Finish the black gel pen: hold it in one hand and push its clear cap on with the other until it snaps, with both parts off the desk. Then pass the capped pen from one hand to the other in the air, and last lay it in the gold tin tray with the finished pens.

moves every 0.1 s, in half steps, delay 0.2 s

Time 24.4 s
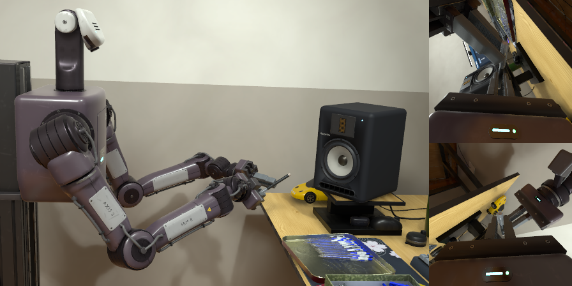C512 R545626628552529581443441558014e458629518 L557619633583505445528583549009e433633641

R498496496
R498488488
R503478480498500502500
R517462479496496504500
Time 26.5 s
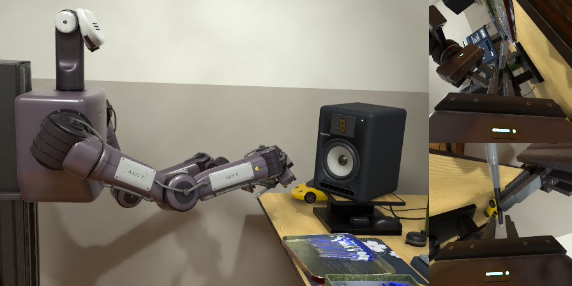C512 R565615637535547581442443558013e482598534 L557619633584505445528583549009e433633640

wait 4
R498496496
hold
hold
L498498498500500500527
hold
hold
hold
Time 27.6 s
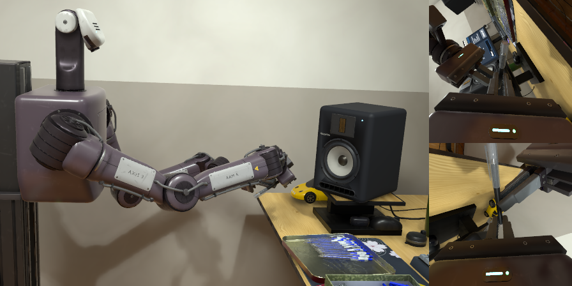C512 R565614637535547581442443558009e482598534 L557619633583505445528583549009e433633640

hold
R496498498
L496498498
R494496494 L490498502
R494494490 L484496507
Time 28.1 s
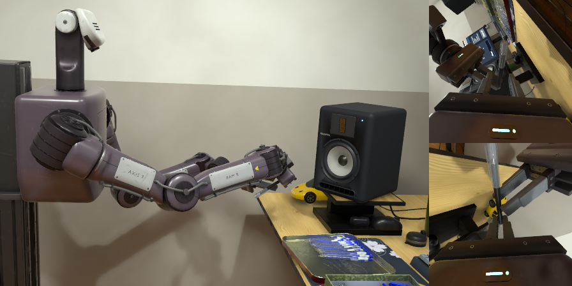C512 R565614637535547581442443558009e482598534 L557619633584505445528583549036e433633640

R489492476500498500500 L471496517
R483492459498496498500 L461496523
R480498441492488496500 L463494521
R478504429486478492500 L471494515
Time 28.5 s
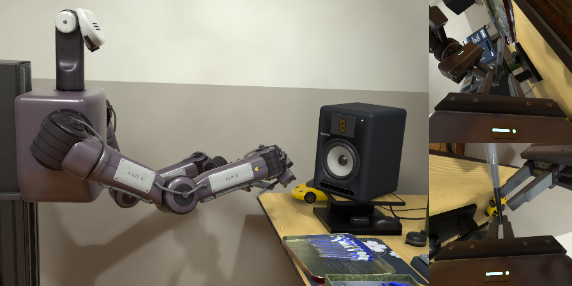C512 R564614634535547581442443558009e482600532 L553619635584505445527583549036e431634641

R483512423478468489500 L484498507
R489516426472460487500 L494498502
R493518424471456485500
R495520422471456485500
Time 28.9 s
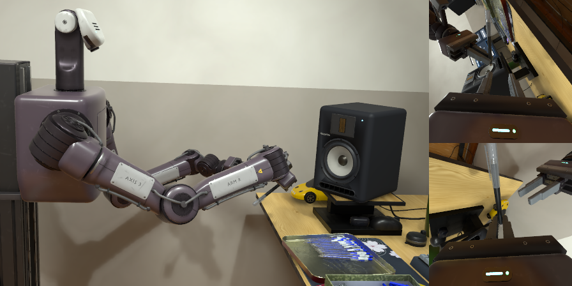C512 R560615620526554580431453554009e484601524 L547618639584505445527583549036e427634643

R497522422471458485500
R501522424471458485500
R500516442478468487500
R503506458486480490500
